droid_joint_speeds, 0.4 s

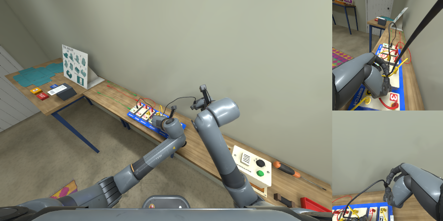R joints 5 15 -24 137 -9 -92 97, 517 -140 231, 47 55 -69, 64 -75 -16, 0, tips 17 36 107, 25 57 109, 6 45 64, -14 43 57. L joints 16 3 -49 91 -36 -93 149, 563 27 70, 69 -22 -69, -16 -98 15, 0, tips 16 -35 106, 24 -49 106, 6 -45 64, -14 -42 56. Torso joints 719. Base. Head 0 48. Camera 125 0 622, 67 0 -74, 0 -100 0

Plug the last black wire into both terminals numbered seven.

[0.00, 0.00, 0.00, -0.01, 0.00, 0.00, 0.00, 1.00, 0.000, 0.000, 0.000, 0.000, 0.000, 0.000, 0.000, 0.000, 0.000, 0.000, 0.000, 0.000, 0.01, 0.00, 0.00, -0.05, 0.00, 0.03, 0.02, 0.99, 0.000, 0.000, 0.000, 0.000, 0.000, 0.000, 0.000, 0.000, 0.000, 0.000, -0.002, 0.000, 0.000, 0.000, 0.000, 0.000, 0.00, 0.00]
